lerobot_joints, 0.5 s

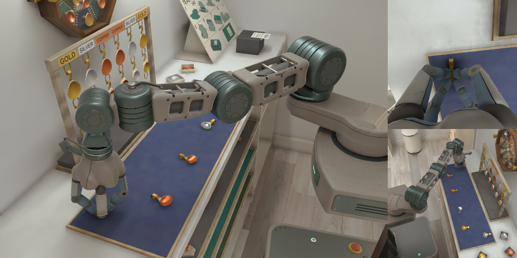R joints 27 -71 87 3 19 83 173, 652 295 32, 12 6 -99, -85 -52 -13, 11, tips 0 -16 157, 15 0 156, 0 15 156, -15 0 157. Torso joints 512. Base. Camera 287 772 631, 22 -79 -57, -97 -26 -2
{"j1.pos": 27.3, "j2.pos": -70.6, "j3.pos": 86.8, "j4.pos": 2.6, "j5.pos": 18.6, "j6.pos": 83.0, "j7.pos": 173.2, "grip.pos": 7, "thumb_x.pos": 0.0, "thumb_y.pos": -15.6, "thumb_z.pos": 156.7, "index_x.pos": 15.0, "index_y.pos": 0.0, "index_z.pos": 156.1, "middle_x.pos": 0.0, "middle_y.pos": 14.9, "middle_z.pos": 156.4, "ring_x.pos": -15.4, "ring_y.pos": 0.0, "ring_z.pos": 156.7, "t1.pos": 512.2, "forward.pos": 0.0, "left.pos": 0.0, "turn_left.pos": 0.0}

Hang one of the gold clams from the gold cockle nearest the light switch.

{"j1.pos": 27.5, "j2.pos": -70.7, "j3.pos": 85.1, "j4.pos": 4.0, "j5.pos": 19.5, "j6.pos": 83.4, "j7.pos": 172.3, "grip.pos": 0, "thumb_x.pos": 0.0, "thumb_y.pos": -10.6, "thumb_z.pos": 154.7, "index_x.pos": 9.0, "index_y.pos": 0.0, "index_z.pos": 153.1, "middle_x.pos": 0.0, "middle_y.pos": 7.8, "middle_z.pos": 153.4, "ring_x.pos": -8.4, "ring_y.pos": 0.0, "ring_z.pos": 153.6, "t1.pos": 512.2, "forward.pos": 0.0, "left.pos": 0.0, "turn_left.pos": 0.0}
